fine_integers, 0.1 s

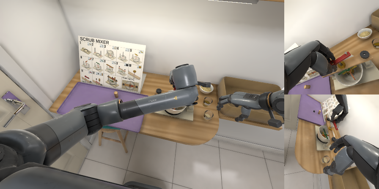R 491 -292 193, 0 0 -100, 62 79 0, 62, tips 16 7 124, 27 86 125, 6 86 124, -13 40 67. L 583 -65 195, 3 -1 -100, -99 -11 -3, 16, tips 17 -30 124, 25 -63 125, 6 -63 124, -14 -43 56. Base. Head 11 53. Camera 123 14 715, 59 12 -80, 20 -98 0
49068,-29167,19323,10266,29661,-33,6196,1648,742,12351,2711,8576,12454,560,8598,12431,-1311,4027,6664,58302,-6500,19544,-23330,20866,-483,1599,1726,-3015,12350,2493,-6270,12454,560,-6259,12387,-1356,-4283,5616,0,0,0,2002,9198

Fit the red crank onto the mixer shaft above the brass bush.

49071,-29136,19350,10268,29662,-30,6184,1658,796,12318,2691,8599,12454,560,8635,12412,-1313,4027,6676,58978,-7728,18526,-23374,20829,-614,143,1820,-4320,11947,2396,-5608,12269,560,-5732,12166,-1346,-4287,5608,0,0,-1,1972,9190
